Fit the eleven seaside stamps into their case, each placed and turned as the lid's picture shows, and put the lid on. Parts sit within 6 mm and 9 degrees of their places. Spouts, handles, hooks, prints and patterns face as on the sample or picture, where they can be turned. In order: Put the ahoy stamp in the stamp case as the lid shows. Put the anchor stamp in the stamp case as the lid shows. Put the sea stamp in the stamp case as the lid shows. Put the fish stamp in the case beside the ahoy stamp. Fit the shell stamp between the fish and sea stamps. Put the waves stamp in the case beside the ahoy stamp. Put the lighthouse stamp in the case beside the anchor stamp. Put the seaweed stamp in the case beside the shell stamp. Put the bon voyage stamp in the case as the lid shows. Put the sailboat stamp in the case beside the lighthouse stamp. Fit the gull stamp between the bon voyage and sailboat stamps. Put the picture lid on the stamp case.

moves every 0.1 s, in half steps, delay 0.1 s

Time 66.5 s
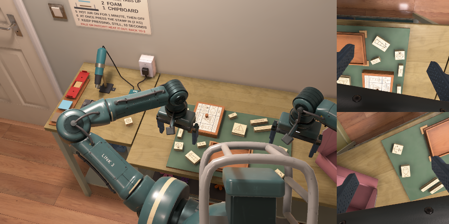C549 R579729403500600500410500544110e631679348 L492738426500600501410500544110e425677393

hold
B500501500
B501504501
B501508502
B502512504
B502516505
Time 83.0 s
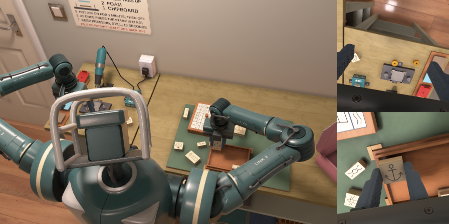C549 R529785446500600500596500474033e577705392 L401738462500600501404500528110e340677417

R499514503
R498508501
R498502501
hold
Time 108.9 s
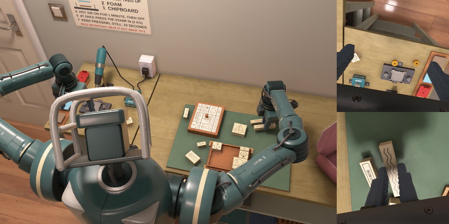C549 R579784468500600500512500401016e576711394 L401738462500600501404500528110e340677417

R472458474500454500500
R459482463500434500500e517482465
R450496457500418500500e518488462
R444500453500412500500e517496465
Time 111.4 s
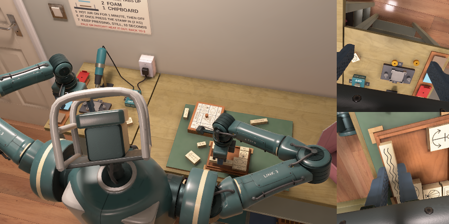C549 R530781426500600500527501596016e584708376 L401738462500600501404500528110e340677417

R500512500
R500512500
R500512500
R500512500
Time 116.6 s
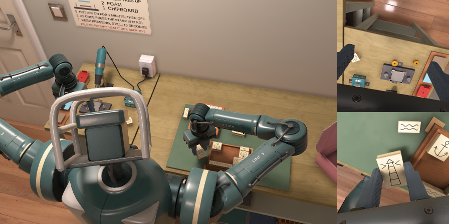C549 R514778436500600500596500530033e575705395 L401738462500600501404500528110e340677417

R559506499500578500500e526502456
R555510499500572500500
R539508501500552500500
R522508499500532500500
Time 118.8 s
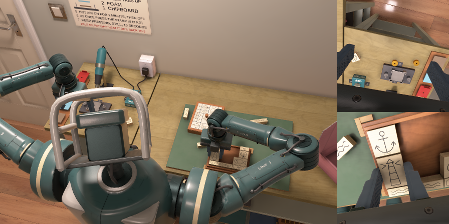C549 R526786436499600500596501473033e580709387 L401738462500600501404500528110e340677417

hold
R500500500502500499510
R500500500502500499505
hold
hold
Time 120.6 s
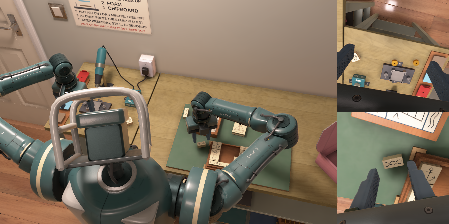C549 R514781451500600499598500519043e569707404 L401738462500600501404500528110e340677417

hold
hold
R500514500
R500528500
R500534500
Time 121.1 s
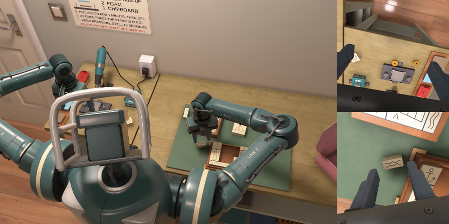C549 R514783451500600499598501519043e569708404 L401738462500600501404500528110e340677417

R500528500
R501520497
R500510500
hold
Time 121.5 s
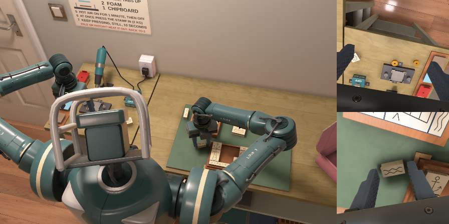C549 R514788451500600499598501519043e569710404 L401738462500600501404500528110e340677417

hold
R500500500500500500485
hold
hold
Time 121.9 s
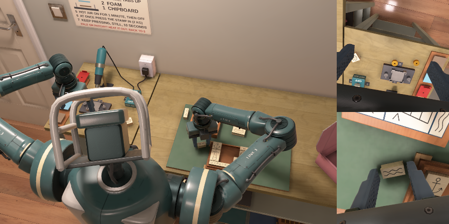C549 R514789451500600500598501519034e569710404 L401738462500600501404500528110e340677417

hold
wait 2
R500484500
R502468499
R505452497502510499500
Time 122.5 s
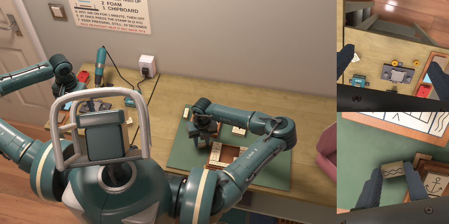C549 R514786451499600500598501519033e569709404 L401738462500600501404500528110e340677417

R512448493499524498500
R525460488500546500500
R537482484500564500500
R547496481500578500500e525492463
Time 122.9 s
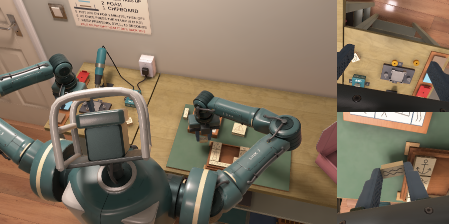C549 R518778449500600500600500495033e573705399 L401738462500600501404500528110e340677417

R548500480500586500500
R550500479500588500500
R550502479500588500500
R550502479499588498500
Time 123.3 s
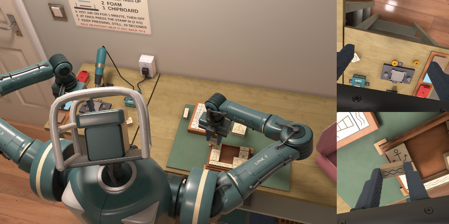C549 R528777445500600500579500438033e578705389 L401738462500600501404500528110e340677417

R550500479499590498500
R550500479500590500500e520500454
R550502479500588500500e519496453
R546506479500582500500
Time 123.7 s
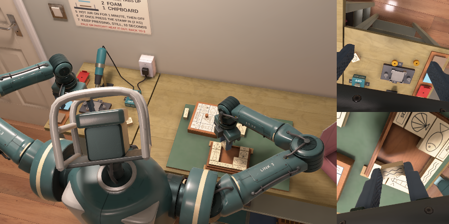C549 R539778441500600500525500403033e582706380 L401738462500600501404500528110e340677417

R540508482500574500500
R532510487500556500500
R520508491499536498500
R509504495499516498500
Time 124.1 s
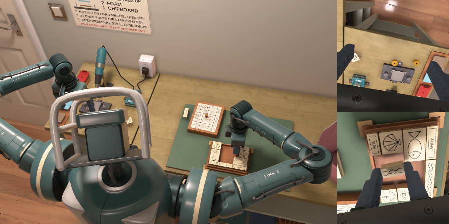C549 R547779437500600500478500403033e585707374 L401738462500600501404500528110e340677417

hold
hold
hold
R498506501501502502500
R498512501
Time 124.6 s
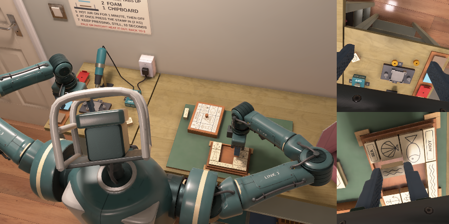C549 R547780437501600500474500404033e585707374 L401738462500600501404500528110e340677417

R500516500
R501518502
R502516499
R501514497
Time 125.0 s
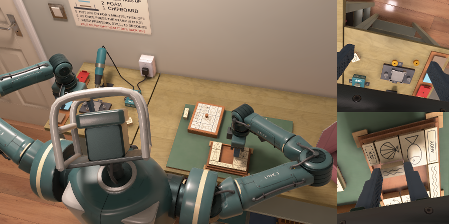C549 R547783437500600500473500404033e585709374 L401738462500600501404500528110e340677417

R501510497
R502506499
hold
R500502500
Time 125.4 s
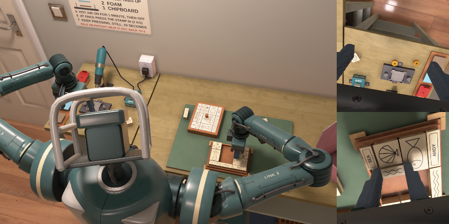C549 R547785437500600500473500404033e585709374 L401738462500600501404500528110e340677417

hold
hold
hold
hold
R500500500500500500510
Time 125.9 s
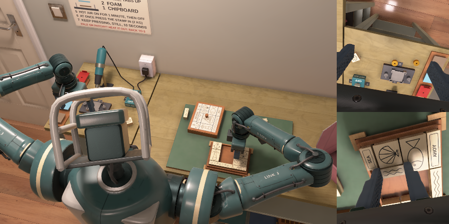C549 R547785437500600500473500404033e585709374 L401738462500600501404500528110e340677417

R500500500500500500505
hold
hold
hold
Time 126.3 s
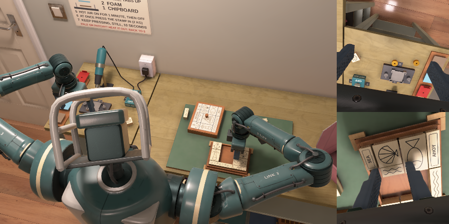C549 R547785437500600500473500404038e585709374 L401738462500600501404500528110e340677417

hold
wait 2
R500484500
R501470502
R508460509500496500500
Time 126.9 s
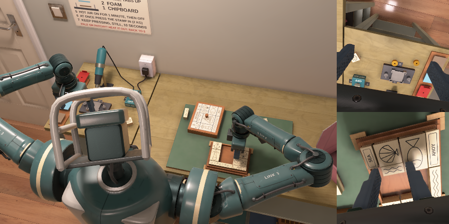C549 R548781437500600500473500404038e585708374 L401738462500600501404500528110e340677417

R517464522498494501487
R533476546500488500500
R545492569500482500500e485490543
R556500583500478500500
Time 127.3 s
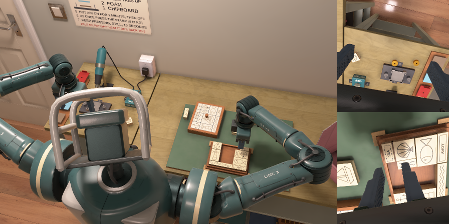C549 R554777446500600500481499402025e583707378 L401738462500600501404500528110e340677417

R562500589500476500500
R564502590500476500500
R563506591502476499500
R560514586502478499500
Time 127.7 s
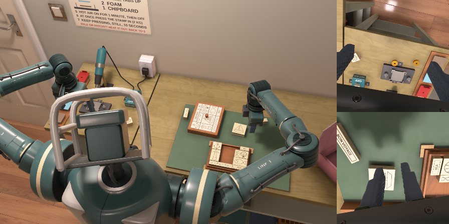C549 R567778465499600499498499400025e577708392 L401738462500600501404500528110e340677417

R553520578502480499500
R539520558502486499500
R525514536502490499500
R513508515
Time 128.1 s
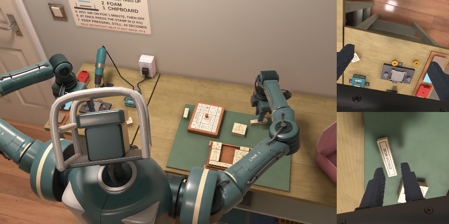C549 R575781477499600499510500400025e570712403 L401738462500600501404500528110e340677417

hold
hold
hold
R500518500
R498534501499498498500
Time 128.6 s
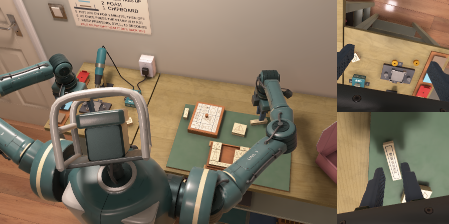C549 R576783478500600500510500401025e569713404 L401738462500600501404500528110e340677417

R498540501
R500532500
R502520499
hold
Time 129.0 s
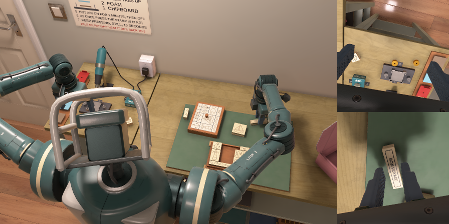C549 R576789477500600499511499401025e569717405 L401738462500600501404500528110e340677417

hold
R500500500500500500485
hold
hold
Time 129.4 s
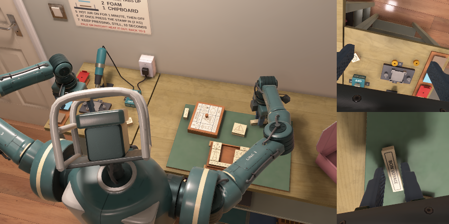C549 R576790478500600499511499401016e568717405 L401738462500600501404500528110e340677417

hold
hold
hold
R497484499
R497468499501498502500
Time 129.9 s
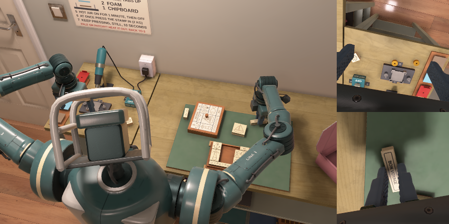C549 R575788478500600500511500401016e569716405 L401738462500600501404500528110e340677417

R495450496501490502500
R491444489500476500500
R480458481500454500500
R471482473500434500500e520480470
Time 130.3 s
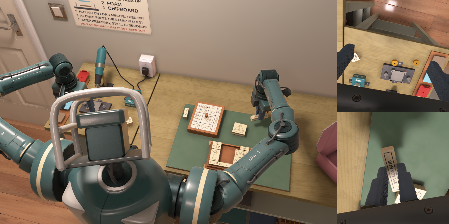C549 R573779475500600500529500404016e572711401 L401738462500600501404500528110e340677417

R465496467500420500500e522488469
R463500463500412500500e521488468
R462500461500408500500e519492469
R462502461498408501500
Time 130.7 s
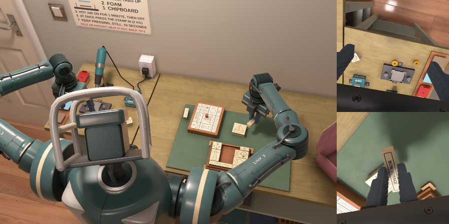C549 R566778468500600500579500439016e576709394 L401738462500600501404500528110e340677417

R461500462498410501500
R461500462500408500500
R463500463500408500500
R463500463498410501500
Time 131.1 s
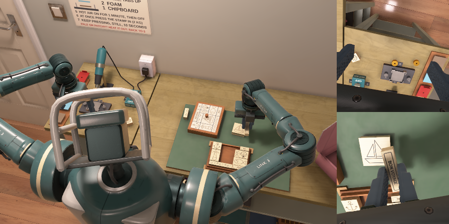C549 R557778459500600500600500509016e579709389 L401738462500600501404500528110e340677417

R461502462498408501500
R461502462500408500500e507496484
R462500461500408500500
R463500463500410500500
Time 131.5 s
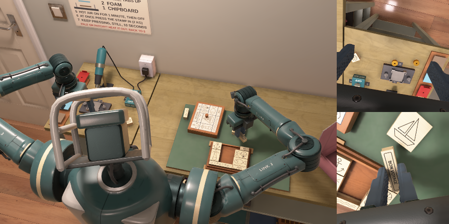C549 R550778452500600500577500563016e581708385 L401738462500600501404500528110e340677417

R464506465498416501500
R467510470498424501500
R477510479500444500500
R485508485500464500500
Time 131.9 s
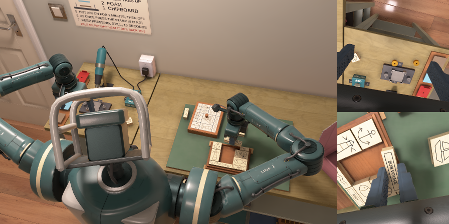C549 R543780446500600500531500595016e582710383 L401738462500600501404500528110e340677417

R493504492500482500500
hold
hold
hold
R500504500
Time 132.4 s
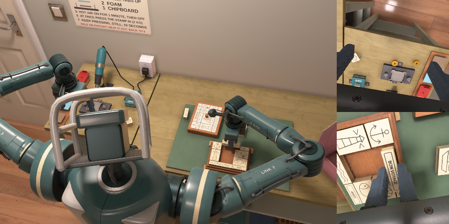C549 R542780445500600500527500596016e582710383 L401738462500600501404500528110e340677417

R500508500
R500512500
R500512500
R500512500
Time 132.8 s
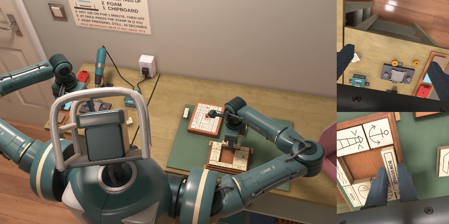C549 R542782445500600500527500596016e582711383 L401738462500600501404500528110e340677417

R500512500
R500512500500498500500
R500510500e500496500
R500510500
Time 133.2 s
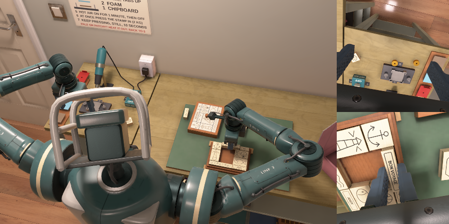C549 R542785445500600500526500597016e582711383 L401738462500600501404500528110e340677417

R500510500
R500510500
hold
hold
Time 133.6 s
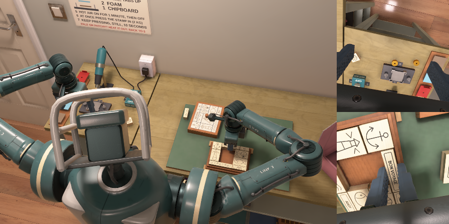C549 R542787445500600500526500597016e582712384 L401738462500600501404500528110e340677417

R500500500500500500510
R500500500500500500505
hold
hold
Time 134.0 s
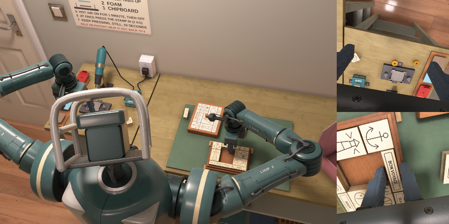C549 R542787445500600500526500597021e582712384 L401738462500600501404500528110e340677417

hold
hold
R500484500
R501468502
R506456510501502502500
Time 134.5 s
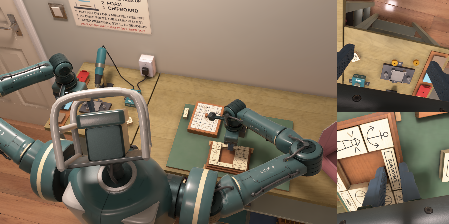C549 R542783445500600500526500597021e582711383 L401738462500600501404500528110e340677417

R514456524499504503540
R526472550498506501500
R536494572499508498500
R542512582500508500500
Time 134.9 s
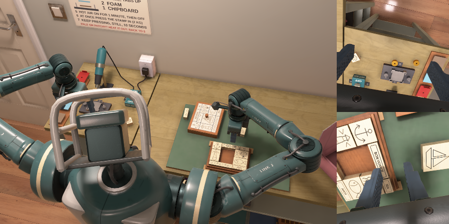C549 R547778455500600500530501595042e579709388 L401738462500600501404500528110e340677417

R542520579500508500500
R532520560502506499500e477508540
R520514539502504499500e484502525
R509506520
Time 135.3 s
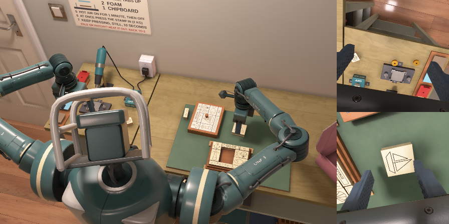C549 R554781467499600500534501594061e575711397 L401738462500600501404500528110e340677417

hold
R500502500
hold
hold
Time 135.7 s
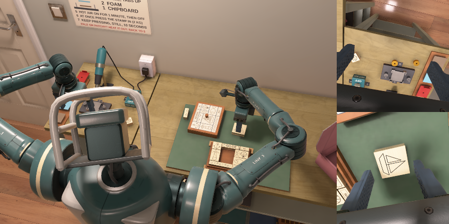C549 R554782468499600500534500594061e574711397 L401738462500600501404500528110e340677417

hold
R500514500
R500526500
R500532500
R500530500
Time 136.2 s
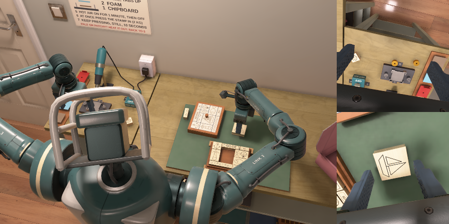C549 R554786468500600500534500594061e574713398 L401738462500600501404500528110e340677417

R500522500
R500510500
hold
hold
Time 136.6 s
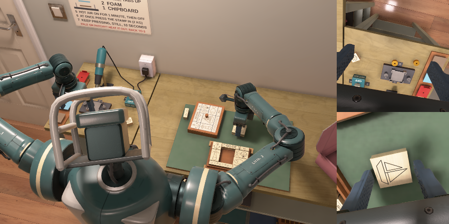C549 R554789468500600500534500594061e574714398 L401738462500600501404500528110e340677417

R500500500500500500485
hold
hold
hold
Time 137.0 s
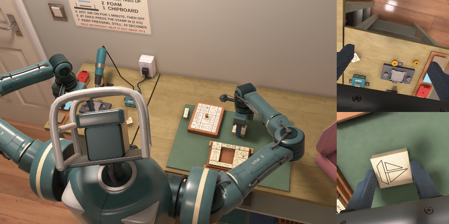C549 R554789468500600500534500594051e574714398 L401738462500600501404500528110e340677417

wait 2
R500484500
R499468498
R493450488
R487444473500498500500
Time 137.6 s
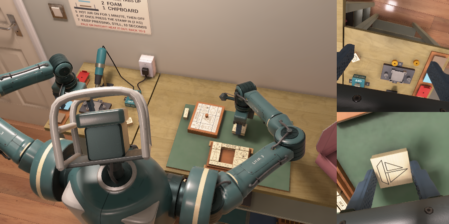C549 R554784468500600500534500594051e575712396 L401738462500600501404500528110e340677417

R475460447500496500500
R462482425500494500500
R455498408500494500500e528488443
R451502401498494501500
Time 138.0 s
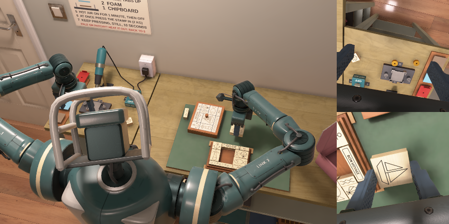C549 R548777456500600501531499595051e580708386 L401738462500600501404500528110e340677417

R452506403498494501500
R458510413
R468510435498496501500
R479508459
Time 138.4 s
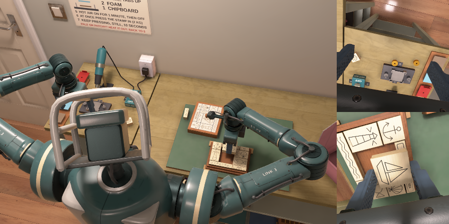C549 R539779437500600501528499596051e584709377 L401738462500600501404500528110e340677417

R492506482
R499502494
R500500500
hold
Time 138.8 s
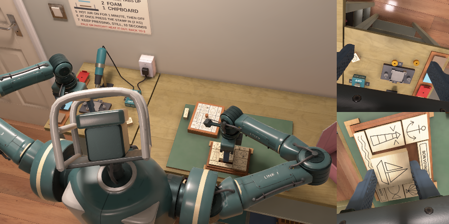C549 R537779433499600500527500596051e584710376 L401738462500600501404500528110e340677417

hold
R500504500
R500508500
R500510500
R500512500
